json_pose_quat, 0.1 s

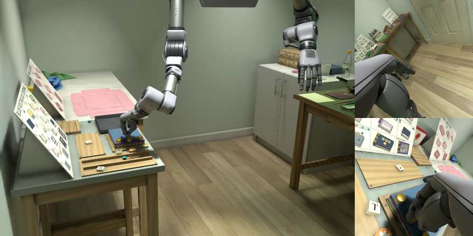R 362 -376 48, -4 -9 -100, -47 -88 9, 0, tips 10 55 115, 19 34 114, 5 59 123, -12 43 56, -28 40 51. L 218 312 266, 0 0 -100, -100 0 0, 96, tips 15 12 123, 26 -105 124, 5 -106 125, -16 -106 122, -40 -102 103. Base. Camera 1615 54 595, -93 -16 -33, -17 98 0
{"right": {"position": [0.362, -0.376, 0.048], "rotation": [0.047, 0.969, -0.244, -0.008], "gripper": 0.000, "thumb": [0.010, 0.055, 0.115], "index": [0.019, 0.034, 0.114], "middle": [0.005, 0.059, 0.123], "ring": [-0.012, 0.043, 0.056], "little": [-0.028, 0.040, 0.051]}, "left": {"position": [0.218, 0.312, 0.266], "rotation": [0.000, 0.707, -0.707, 0.001], "gripper": 0.096, "thumb": [0.015, 0.012, 0.123], "index": [0.026, -0.105, 0.124], "middle": [0.005, -0.106, 0.125], "ring": [-0.016, -0.106, 0.122], "little": [-0.040, -0.102, 0.103]}, "base": [0.000, 0.000, 0.000]}

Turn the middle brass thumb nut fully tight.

{"right": {"position": [0.356, -0.371, 0.044], "rotation": [0.040, 0.969, -0.245, -0.010], "thumb": [0.016, 0.060, 0.111], "index": [0.021, 0.048, 0.120], "middle": [0.005, 0.048, 0.118], "ring": [-0.012, 0.042, 0.059], "little": [-0.028, 0.039, 0.054]}, "left": {"position": [0.217, 0.314, 0.266], "rotation": [0.000, 0.707, -0.707, 0.000]}}
